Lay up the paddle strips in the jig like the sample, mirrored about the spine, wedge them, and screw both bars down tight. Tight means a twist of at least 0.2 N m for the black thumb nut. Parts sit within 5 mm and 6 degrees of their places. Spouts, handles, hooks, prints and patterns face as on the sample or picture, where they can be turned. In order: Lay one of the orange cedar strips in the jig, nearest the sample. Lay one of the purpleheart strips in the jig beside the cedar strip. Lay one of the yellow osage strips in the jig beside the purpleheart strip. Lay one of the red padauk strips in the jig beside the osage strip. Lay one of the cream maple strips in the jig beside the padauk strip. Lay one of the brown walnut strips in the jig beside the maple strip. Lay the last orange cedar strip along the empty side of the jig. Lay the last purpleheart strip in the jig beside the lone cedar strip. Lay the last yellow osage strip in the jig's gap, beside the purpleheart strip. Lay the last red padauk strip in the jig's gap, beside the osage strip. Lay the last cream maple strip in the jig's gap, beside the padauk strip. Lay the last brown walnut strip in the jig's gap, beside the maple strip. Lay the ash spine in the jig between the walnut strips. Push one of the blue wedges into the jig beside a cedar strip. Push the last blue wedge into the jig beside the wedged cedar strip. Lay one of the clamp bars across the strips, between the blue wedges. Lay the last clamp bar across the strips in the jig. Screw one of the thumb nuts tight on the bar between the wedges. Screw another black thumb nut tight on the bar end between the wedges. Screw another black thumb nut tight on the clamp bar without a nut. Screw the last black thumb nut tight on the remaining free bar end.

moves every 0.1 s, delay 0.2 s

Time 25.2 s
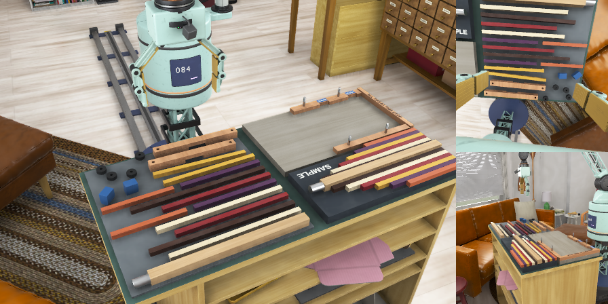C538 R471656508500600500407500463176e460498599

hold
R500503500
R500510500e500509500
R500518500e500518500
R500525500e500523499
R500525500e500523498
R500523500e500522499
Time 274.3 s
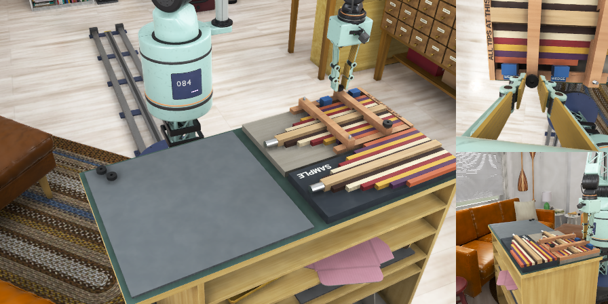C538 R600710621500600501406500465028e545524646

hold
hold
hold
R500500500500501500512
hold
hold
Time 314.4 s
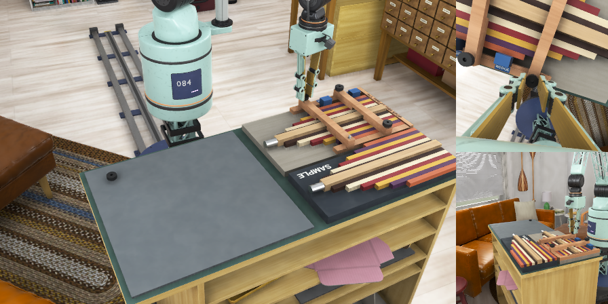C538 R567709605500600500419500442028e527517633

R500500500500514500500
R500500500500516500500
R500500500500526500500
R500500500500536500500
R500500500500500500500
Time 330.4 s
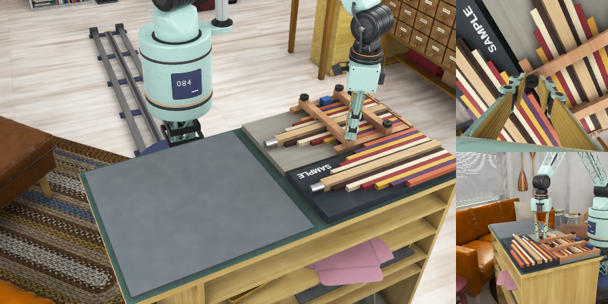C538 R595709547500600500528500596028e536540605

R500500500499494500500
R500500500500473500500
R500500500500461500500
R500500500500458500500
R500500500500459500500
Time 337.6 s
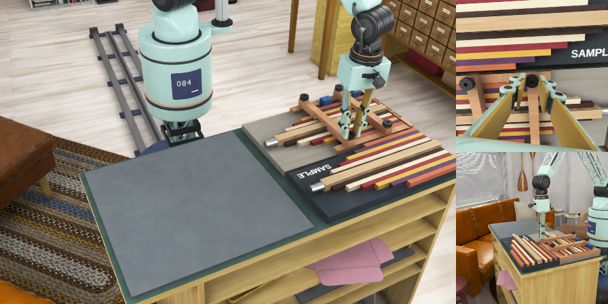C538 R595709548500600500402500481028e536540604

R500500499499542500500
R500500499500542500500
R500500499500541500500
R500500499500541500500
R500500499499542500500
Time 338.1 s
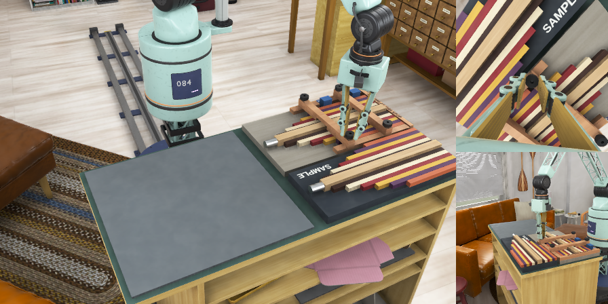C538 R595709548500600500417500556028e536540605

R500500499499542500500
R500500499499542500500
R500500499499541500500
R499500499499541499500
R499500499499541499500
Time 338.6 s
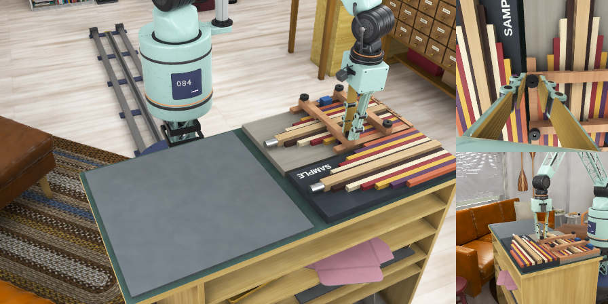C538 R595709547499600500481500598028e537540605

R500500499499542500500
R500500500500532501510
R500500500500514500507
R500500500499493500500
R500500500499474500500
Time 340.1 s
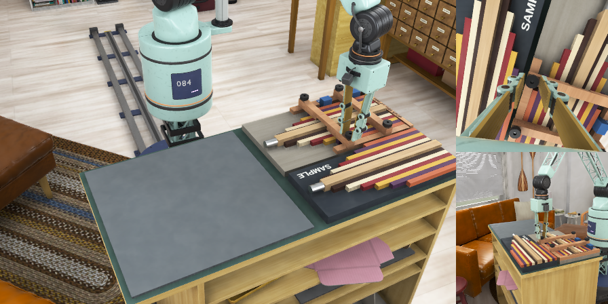C538 R595709547500600499436500576035e536539605

R500500500500459500500
R500500500500459500500
R500500499500458500500
R500500500500459501500
R500500500500459501500
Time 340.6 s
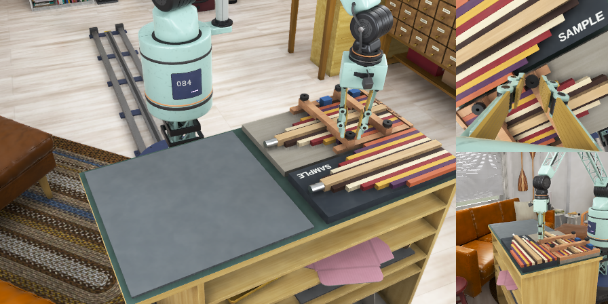C538 R595709547500600499400500510035e536539605

R500500500500459500500
R500500500500459500500
R500500500500459500500
R500500500500459501500
R500500500500459501500
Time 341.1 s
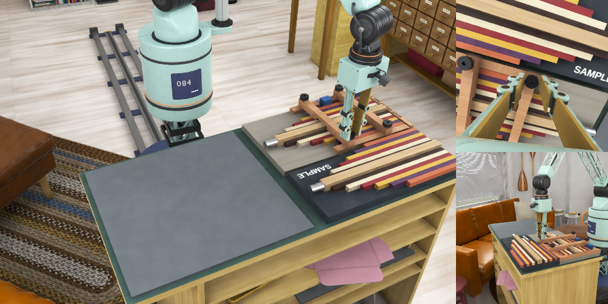C538 R595709547500600499422500437035e536539605

R500500500500459500500
R500500500500459500500
R500500500500459500500
R500500500500459500500
R499500500500459500500
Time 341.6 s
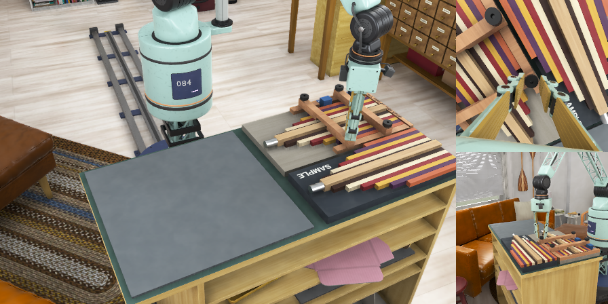C538 R595709547500600499488499401035e536539605

R500500500500459500500
R501500500500459501500
R500500500500459501500
R500501500500459500500
R499500500500459500500
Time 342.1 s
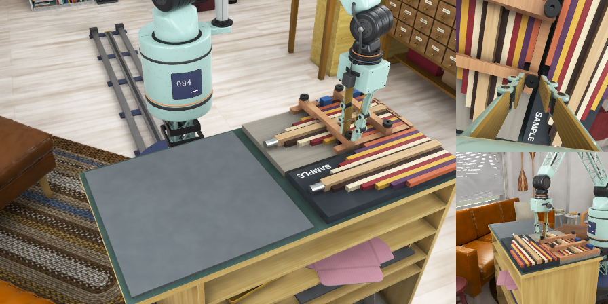C538 R595709547500600499561500421035e536540605

R500499500500459500500
R501500500500459500500
R500500500500459500500
R500500500500459500500
R500500500500459500500
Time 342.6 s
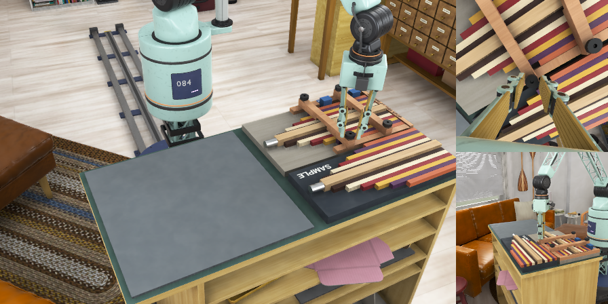C538 R595709547500600499599500486035e536539605

R500500500500459501483
R500500500500471501500
R500500500500487500500
hold
R500500500500499500500
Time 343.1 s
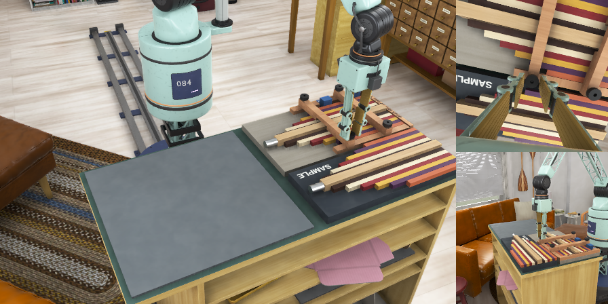C538 R595709547500600499584501554035e537540605

hold
hold
hold
hold
R500500500500517500500
R500500500500534500500
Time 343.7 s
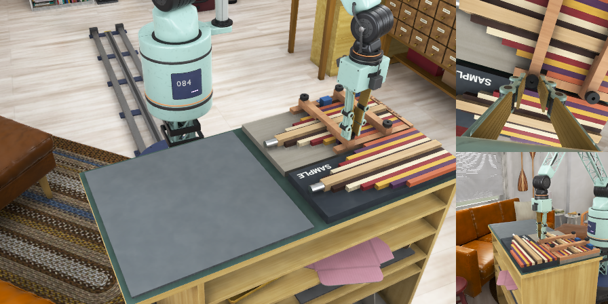C538 R595709547500600499582501557028e536540605

R500500500500540500500
R500500500500540500500
R500500500500540499500
R500500500500540499500
R500501500500540500500
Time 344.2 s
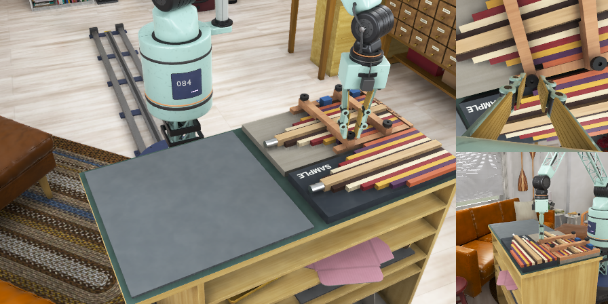C538 R595709547499600500600501498028e537540605

R500501500500540499500
R500501500500540499500
R500501500500540500500
R501501500500540500500
R501501500500540500500
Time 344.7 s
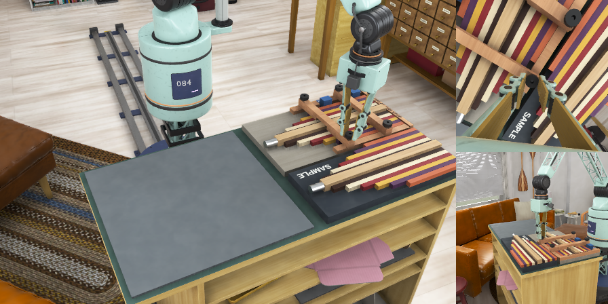C538 R595709547500600500571500430028e536540605

R501501500500540499500
R501501500499541499500
R501501500499540500500
R501501499500540500500
R501501499500540499500
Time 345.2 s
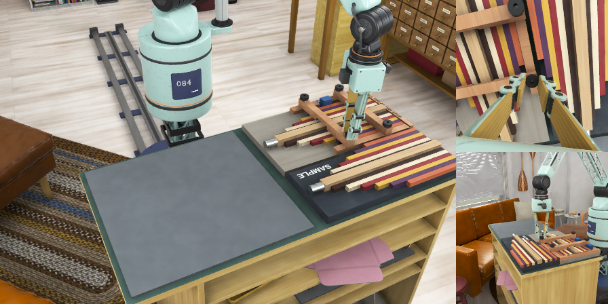C538 R595709547500600500504500400028e536540605

R501501499499540499500
R501501499500540499500
R501501499500540500500
R501501499499540500500
R501501499499541499500
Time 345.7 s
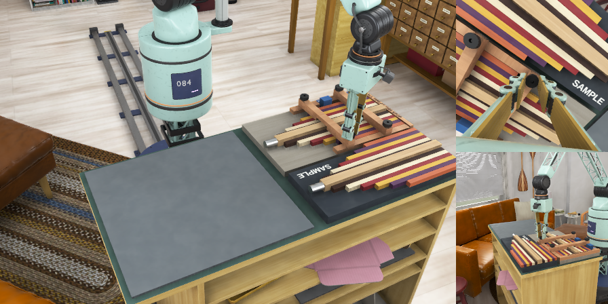C538 R595709548500600500435500424028e536540604

R501501499499540499500
R500501499500540500500
R500501499500540500500
R500501499500540500500
R500501499499540500500
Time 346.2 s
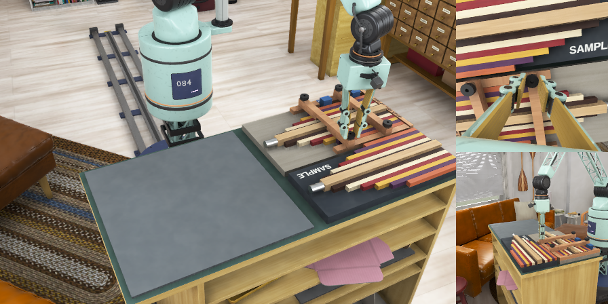C538 R595709548499600500401500490028e537540605

R500501499499541500500
R500501499499540500500
R500501499500540499500
R500501499500540499500
R500501499500540500500
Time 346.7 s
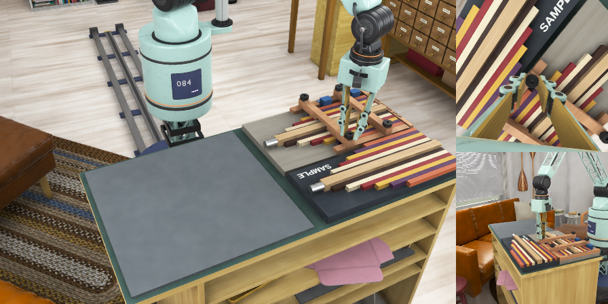C538 R595709548499600500421500561028e537540605

R500501499499540500500
R500501499499540500500
R500501499499540500500
R499501499499540499500
R499501499499540499500
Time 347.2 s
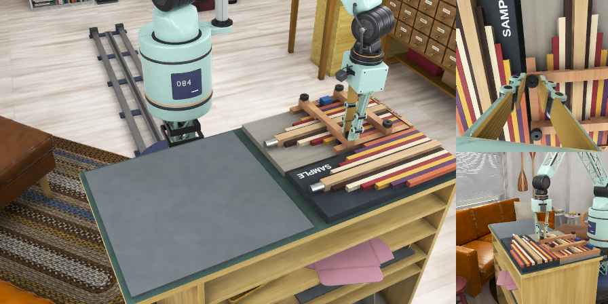C538 R595709547499600500484500599028e537540604

R499501499499541500500
R500501500500538501510
R500501500500523500507
hold
hold
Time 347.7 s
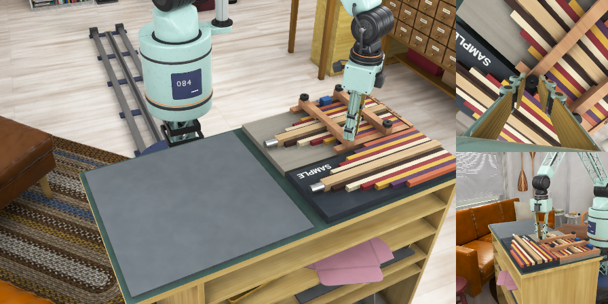C538 R595709547500600500553500585031e537540604

hold
hold
R500500500500496500500
R500500500500482500500
R500500500500467500500
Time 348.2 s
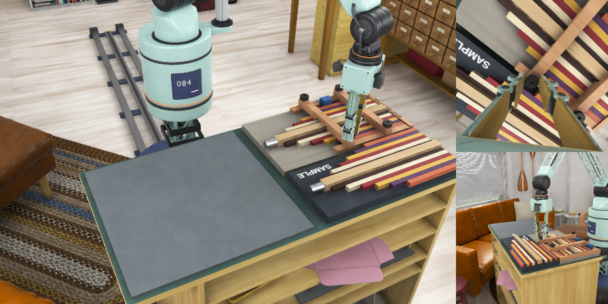C538 R595710547500600500554500584035e536540604

R500500500500460500500
R500500500500460500500
R500500500500460500500
R500500500500459500500
R500500500500459500500
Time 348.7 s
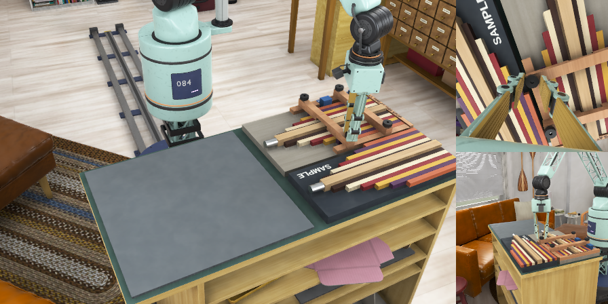C538 R595710547500600500494500600035e536540604

R500500500500459500500
R500500500500460500500
R500500500500460500500
R500500500500459500500
R500500500500459500500
